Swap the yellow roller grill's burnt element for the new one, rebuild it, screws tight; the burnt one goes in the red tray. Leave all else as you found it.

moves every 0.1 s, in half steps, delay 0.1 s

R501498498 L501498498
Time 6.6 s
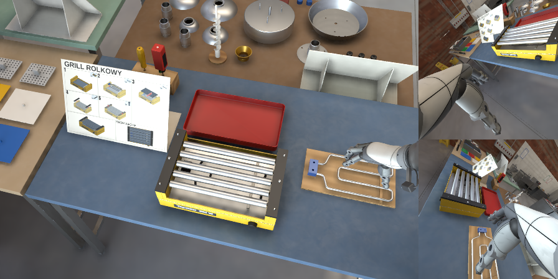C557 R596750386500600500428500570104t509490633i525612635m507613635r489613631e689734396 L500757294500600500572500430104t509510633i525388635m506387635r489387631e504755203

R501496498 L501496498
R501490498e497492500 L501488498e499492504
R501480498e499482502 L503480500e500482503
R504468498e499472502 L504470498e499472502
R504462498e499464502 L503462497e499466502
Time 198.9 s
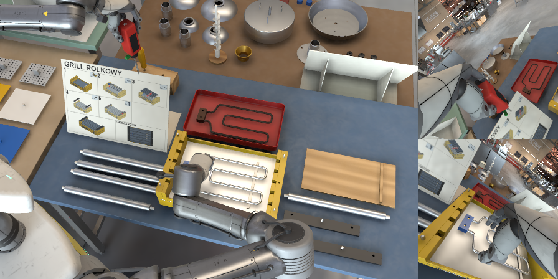C557 R472782403495600503535499594067t512509634i525593636m507593635r489593632e528707316 L425697480501600500435501424036t514476634i526425635m507424635r489453560e321657447

Lt505463487
Lt505463487
Lt505464487
Lt505464487
Lt505464487
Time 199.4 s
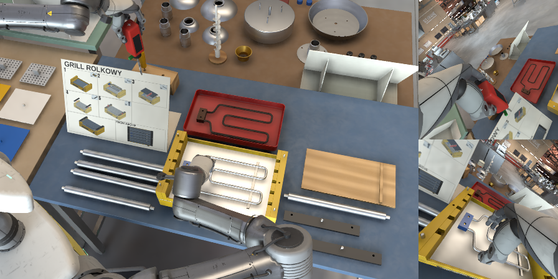C557 R473783402494600503536499593067t512509634i525593636m507593635r489593632e526707315 L427697480500600500434500425036t514476634i526425635m507424635r489453560e320657448

Lt505463487
Lt505463487
Lt505463487
Lt505463487
R504496495t501504500i500497500m499497500r500497500 Lt505464487
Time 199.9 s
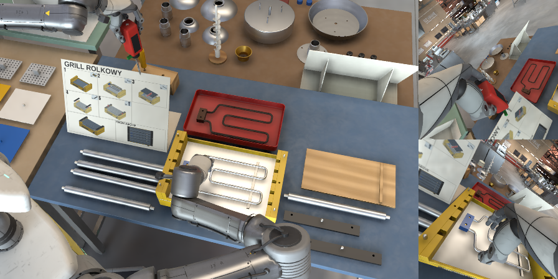C557 R472782402495600503536499593067t512509634i525593636m507593635r489593632e526707315 L426697480500600500434500425036t514476634i526425635m507424635r489453560e320657448

R517496496t501507500i500494500m499493500r500494500 Lt505464487
R539496492501498498500t502510500i500491500m500490500r500491500 Lt505464487
R570494487t502510500i500490500m500489500r499490500 Lt505463487
R597490483504498498500t502510500i500489500m500489500r499489500e515474434 Lt505463487
R615488481505498497500t500502500i500498500m500499500r500494500e512468425 Lt505463487
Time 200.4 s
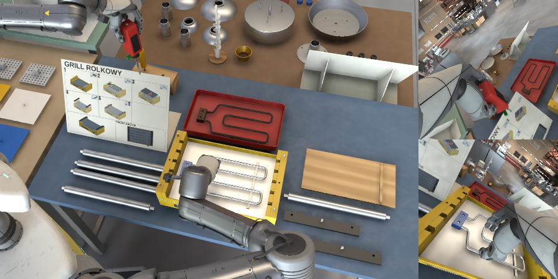C557 R480782401496600503535499594048t513519634i525583636m506583635r489584632e528705309 L426697480500600500434500425036t514476634i526425635m507424635r489453560e320657448

R622488479505496497500t501514498i499492499m500497499r500495500e509468426 Lt505463487
R625488479505496497500t500499500i500497500m500498500 Lt505464487
R626488480t500501500 Lt505464487
R626488480503498497500t500505499i500496499m500498500 Lt505464487
R626488480504498495500t500499501i500501500e498474469 Lt505463487
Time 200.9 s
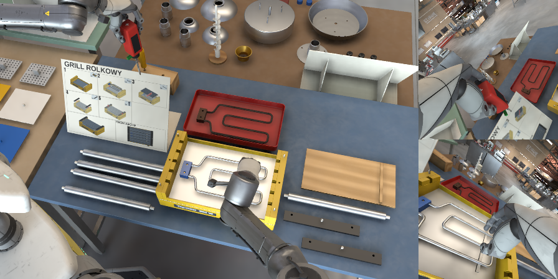C557 R513779397498600507532494594034t515526634i525575635m506576635r488576632e530697290 L426697480500600500434500425036t514476634i526425635m507424635r489453560e320657448

R623490480505498497500t500501500i500499500m500499500e497474482 Lt505463487
R622500482505496497500t499496501i500502501 Lt505463487
R621518480504496495500i500501500 Lt505463487
R616536482504498495500m500501500 Lt505464487
R614546482504498495500 Lt505464487
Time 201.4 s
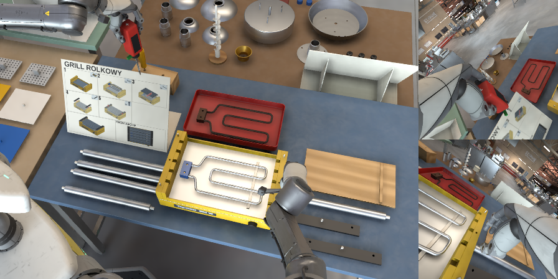C557 R547780393500599510529490595032t515526634i525575636m506575635r488576632e529691285 L426697480500600500434500425036t514476634i526425635m507424635r489453560e320657448

R614554482504498495500 Lt505464487
R614554482504500495500 Lt505463487
R608550483504500495500e496536581 Lt505463487
R597544486502498494500e494558574 Lt505463487
R576536489501498496500e491572556 Lt505463487
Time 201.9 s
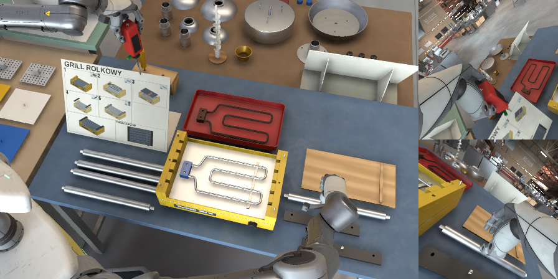C557 R578793389502599514527486595034t515526634i525575635m506576635r488576632e529695300 L426697480500600500434500425036t514476634i526425635m507424635r489453560e320657448

R548524491e494564532 Lt505464487e507500504
R523516491 Lt505464487
R507508495501500498500 Lt505464487
Lt505463487
Lt505463487
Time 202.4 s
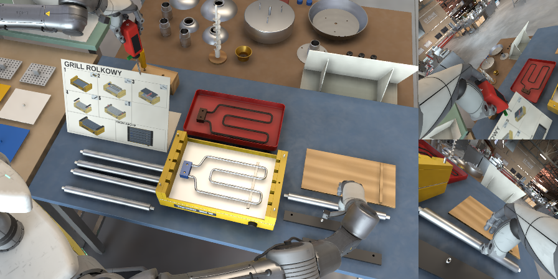C557 R591799387503599515525484596034t514526634i525575635m506576635r488576632e528707307 L426697480500600500434500425036t514476634i526425635m507424635r489453560e320657448

Lt505463487
Lt505463487
Lt505464487
R494500498 Lt505464487
Lt505464487
Lt505463487
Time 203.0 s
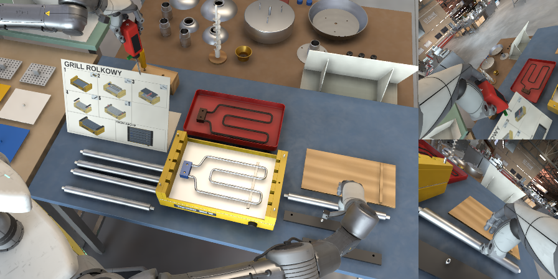C557 R591799387504599515525484596034t514526634i525575635m506576635r488576632e528707307 L426697480500600500434500425036t514476634i526425635m507424635r489453560e320657448

Lt505463487
Lt505463487
R497498497 Lt505464487
R497508497 Lt505464487
R497522497e495538506 Lt505464487
R497536500e492554509 Lt505463487
R497546497e488558516 Lt505463487
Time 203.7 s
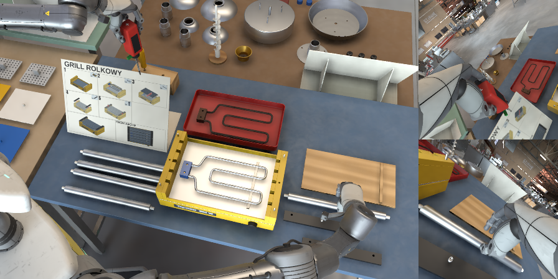C557 R590803387504599515525484596034t514526634i525575635m506576635r488576632e528710307 L426697480500600500434500425036t514476634i526425635m507424635r489453560e320657448

R497540497 Lt505463487
R497528497t500502500i500499500m500499500r500498500 Lt505463487
R497516497t501505500i500496500m500496500r500494500 Lt505464487
R496506499t501508500i500492500m500492500 Lt505464487
Rt501504500m500490500r500494500 Lt505464487
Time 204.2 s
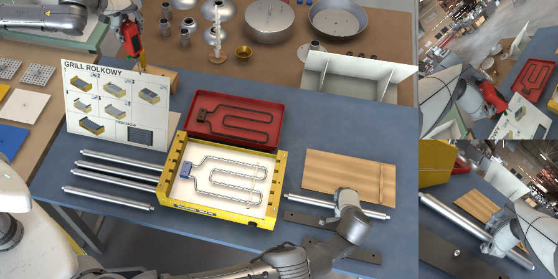C557 R591812387503599515525484596028t515529634i525573635m506573635r488572632e526720309 L426697480500600500434500425036t514476634i526425635m507424635r489453560e320657448

R497500497t501504500i499500500m500495500r500494499e494518500 Lt505463487
R497502497t500505498i500497499m500500499 Lt505463487
Rt502520494i499490497m500497498 Lt505463487
Rt504532487i498482494m500492496r500495498 Lt505463487
R497502497t504536485i498480493m500490496r500494498 Lt505464487
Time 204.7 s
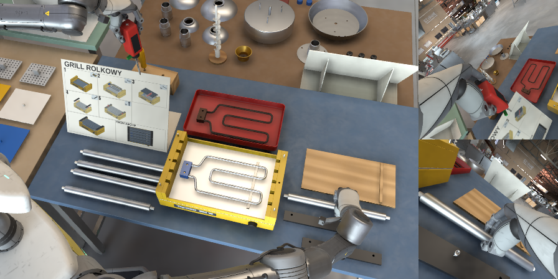C557 R591812387504599515525484596020t516533634i525568635m506569635r488568632e525722309 L426697480500600500434500425036t514476634i526425635m507424635r489453560e320657448

Rt504536485m499490496 Lt505464487
Rt504535485 Lt505464487
R495500496t504534485 Lt506463487
R495490496t504533486i497482493 Lt506463487
R497474497t503531487m500491497 Lt506463487
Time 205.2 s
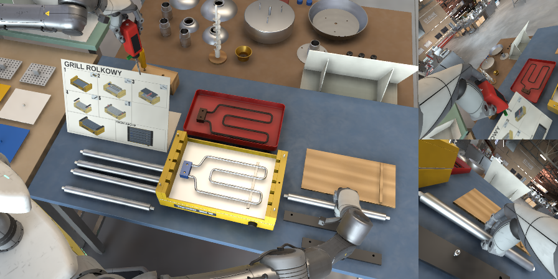C557 R590812387504599515525484596018t516534634i526568635m506568635r488568631e526722309 L426697480500600500434500425036t514476634i526425635m507424635r489453560e320657448

R497448497t503530488i497483494m500492497 Lt505463487
R497424497t503530488r501495499 Lt505464487
R495404496t503529489i498484494 Lt505464487
R494392498t503528489m500493497 Lt505464487
R493388499499500502500t502527489r500495498 Lt506463487
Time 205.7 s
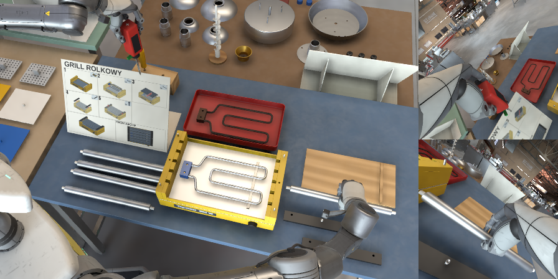C557 R591795387504599515525484596019t516533634i524568635m506568635r489567632e528708304 L426697479500600500434500425036t514476634i526425635m507424635r489453560e320657448

R487394502497500500500t502527490i498485495 Lt506463487
R464414514t502527490 Lt506463487
R437438527497500503500t502527489r500496499 Lt506463487
R416464536496500502500t502527489 Lt506464487
R405480542496500502500t502527489 Lt506464487
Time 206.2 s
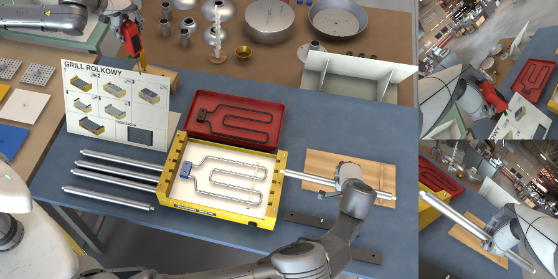C557 R581774391504599514525486596019t516533634i524568635m506568635r489567631e528686300 L426697479500600500434500425036t514476634i526425635m507424635r489453560e320657448

R400492545496500502500t502528489i499484494 Lt506464487
R398494547496498502500t502529489i499483494 Lt506463487
R400496545496498502500t502529489m500492497r500495498 Lt506463487
R400496545497500503500t502529489 Lt506463487
R400496545497500503500t502528489i498484494 Lt506463487
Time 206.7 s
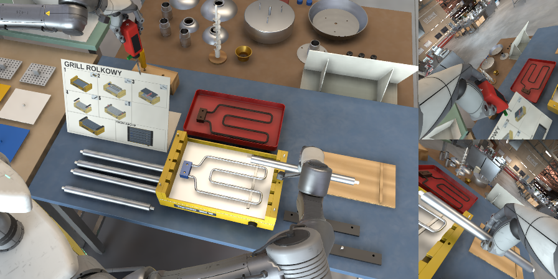C557 R555772404503599510525490596019t516533634i525568635m506568635r489567631e526677303 L426697480500600500434500425036t514476634i526425635m507424635r489453560e320657448

R398496544495498503500t502528489m500493497r500496499 Lt506464487
R398496544t502528489 Lt506464487
R400496545496500502500t502528489 Lt506464487
R401496544496500502500t502528489e478486565 Lt506463487
R401496544496498502500t502528489e472484571 Lt506463487
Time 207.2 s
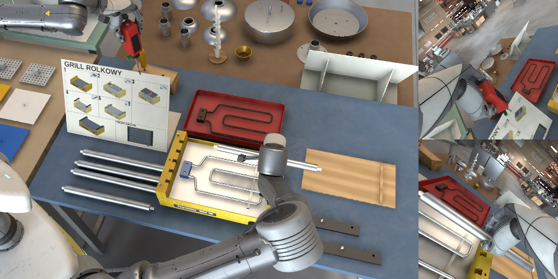C557 R528772416501600506525494597019t516533634i525568635m507568635r489568631e522673314 L426697480500600500434500425036t514476634i526425635m507424635r489453560e320657448

R400496545496498502500t502528489e470488572 Lt506463487
R401498544496500502500t502528489e467492572 Lt506463487
R415508537t502528489e469500566 Lt506464487
R434522527497500500500t502528489e476514558 Lt506464487
R461530514496500502500t502528489 Lt506464487
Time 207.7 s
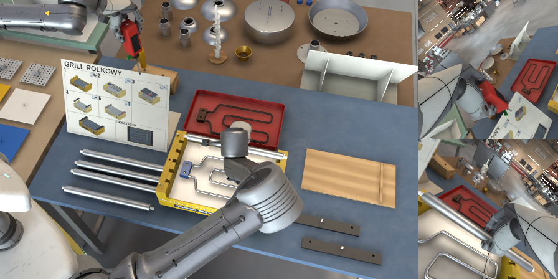C557 R503774427500600502525498597019t516533634i525568635m507568635r489568631e515670331 L426697480500600500434500425036t514476634i526425635m507424635r489453560e320657448

R485530502t502528489 Lt506463487
R497518497t502528489 Lt506463487
Rt502528489 Lt506463487
Rt502528489 Lt506463487
Rt502528489 Lt506464487
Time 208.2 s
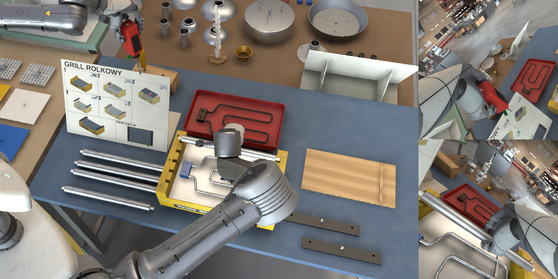C557 R500779429500600500525500597019t516533634i525568635m507568635r489568631e513674336 L426697480500600500434500425036t514476634i526425635m507424635r489453560e320657448

Rt502528489 Lt506464487
Rt502528489 Lt506464487
R503498497t502528489 Lt506463487
R504498495t502528489 Lt506463487
Rt502528489 Lt506463487
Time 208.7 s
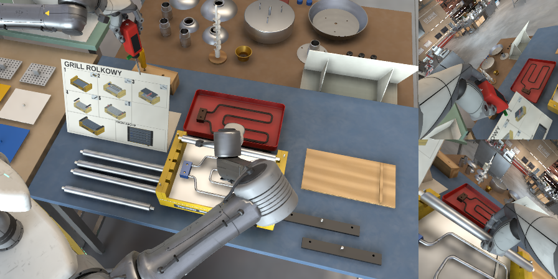C557 R500779429500600501525500597019t516533634i525568635m507568635r489568631e513674336 L426697480500600500434500425036t514476634i526425635m507424635r489453560e320657448

Rt502528489 Lt506463487
Rt502528489 Lt506464487
Rt502528489 Lt506464487
Rt502528489 Lt506464487
Rt502528489 Lt506463487
Rt502528489 Lt506463487
Rt502528489 Lt506463487
Rt502528489 Lt506463487
R500500497498500499500t502528489 Lt506464487
R500510500t502528489 Lt506464487
R499520502500498497500t502528489 Lt506464487
R499528502t502528489 Lt506463487
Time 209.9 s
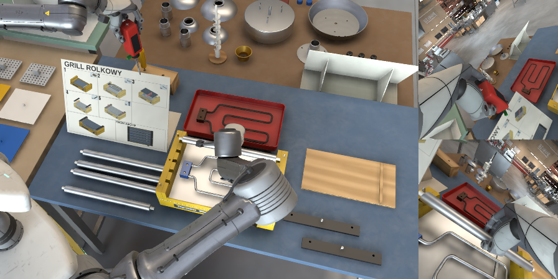C557 R500781429500600500525500597019t516533634i525568635m507568635r489568631e513675337 L426697480500600500434500425036t514476634i526425635m507424635r489453560e320657448

R500528500t502528489 Lt506463487
R501526496500500500500t502528489 Lt506463487
R500518494t502528489 Lt506463487
Rt503528489 Lt506464487
Rt503528489 Lt506464487
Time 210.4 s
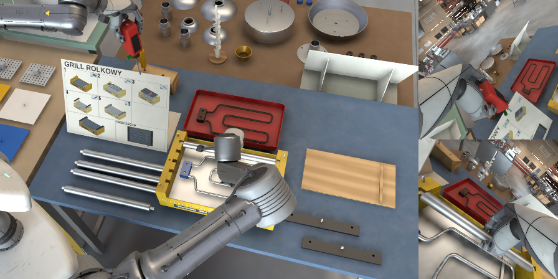C557 R500788429501600499524500597019t516533634i525568635m507568635r489568632e514682338 L426697480500600500434500425036t514476634i526425635m507424635r489453560e320657448

Rt503528489 Lt506464487
Rt503528489 Lt506463487
R500498497t501518494i499490497m500496498r500497499 Lt506463487
Rt500503500i500498500m500499500r500499500 Lt506463487
R500496497t500499500i500501500m500501500r500501500 Lt506463487
Lt506464487
Ri500501500m500501500r500501500 Lt506464487
Rt500500499i500501500m500501500r500502500 Lt506464487
